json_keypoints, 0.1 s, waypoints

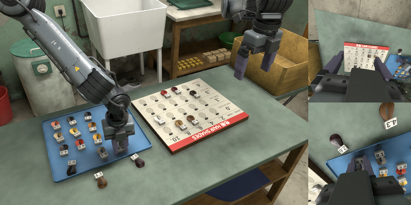R 275 -328 820, 0 0 -100, -17 -98 0, 23. L 388 63 1082, 0 0 -100, 0 -100 0, 94. Base. Camera 821 -481 1461, -70 35 -62, 45 89 1
{"right": {"points": [274.8, -328.1, 940.4, 278.5, -307.1, 820.3, 271.0, -349.5, 820.4]}, "left": {"points": [388.4, 62.5, 1201.9, 388.4, 5.5, 1081.9, 388.4, 119.5, 1081.9]}, "base": [0.0, 0.0, 0.000]}

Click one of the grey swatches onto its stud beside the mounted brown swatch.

{"right": {"points": [275.0, -327.4, 952.3, 276.8, -317.7, 832.2, 273.3, -337.4, 832.3]}, "left": {"points": [388.5, 62.4, 1202.6, 388.5, 5.4, 1082.6, 388.6, 119.4, 1082.6]}, "base": [-0.2, 0.5, 0.000]}
